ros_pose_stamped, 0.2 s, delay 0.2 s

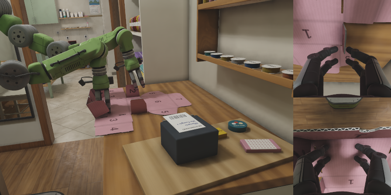R 523 -34 857, 1 1 -100, -1 100 1, 66, tips 18 -41 147, 18 41 147, -18 41 147, -18 -41 146. L 699 110 901, 24 0 -97, -1 100 -1, 19, tips 18 17 146, 18 -18 146, -18 -18 146, -18 18 146. Base. Camera 580 -942 1193, 14 94 -32, 98 -16 -6
right_pose: {position: {x: 0.5226, y: -0.0341, z: 0.8575}, orientation: {x: -0.004, y: 1.000, z: 0.003, w: 0.006}}
right_gripper: {position: 0.0658}
right_thumb: {thumb_x: 0.0181, thumb_y: -0.0408, thumb_z: 0.1468}
right_index: {index_x: 0.0184, index_y: 0.0409, index_z: 0.1465}
right_middle: {middle_x: -0.0184, middle_y: 0.0409, middle_z: 0.1466}
right_ring: {ring_x: -0.0184, ring_y: -0.0410, ring_z: 0.1464}
left_pose: {position: {x: 0.6987, y: 0.1095, z: 0.9012}, orientation: {x: -0.006, y: 0.992, z: -0.003, w: 0.122}}
left_gripper: {position: 0.0189}
left_thumb: {thumb_x: 0.0183, thumb_y: 0.0170, thumb_z: 0.1460}
left_index: {index_x: 0.0184, index_y: -0.0180, index_z: 0.1460}
left_middle: {middle_x: -0.0184, middle_y: -0.0181, middle_z: 0.1461}
left_ring: {ring_x: -0.0184, ring_y: 0.0179, ring_z: 0.1462}
base: {forward: 0.0000, left: 0.0000, turn_left: 0.000}

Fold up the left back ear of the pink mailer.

right_pose: {position: {x: 0.5195, y: -0.0357, z: 0.8402}, orientation: {x: -0.004, y: 1.000, z: -0.001, w: 0.000}}
right_gripper: {position: 0.0716}
right_thumb: {thumb_x: 0.0180, thumb_y: -0.0419, thumb_z: 0.1458}
right_index: {index_x: 0.0184, index_y: 0.0459, index_z: 0.1485}
right_middle: {middle_x: -0.0184, middle_y: 0.0413, middle_z: 0.1459}
right_ring: {ring_x: -0.0184, ring_y: -0.0385, ring_z: 0.1470}
left_pose: {position: {x: 0.7018, y: 0.1114, z: 0.8995}, orientation: {x: -0.006, y: 0.992, z: 0.001, w: 0.122}}
left_gripper: {position: 0.0126}
left_thumb: {thumb_x: 0.0183, thumb_y: 0.0123, thumb_z: 0.1463}
left_index: {index_x: 0.0184, index_y: -0.0126, index_z: 0.1463}
left_middle: {middle_x: -0.0184, middle_y: -0.0130, middle_z: 0.1464}
left_ring: {ring_x: -0.0184, ring_y: 0.0128, ring_z: 0.1465}
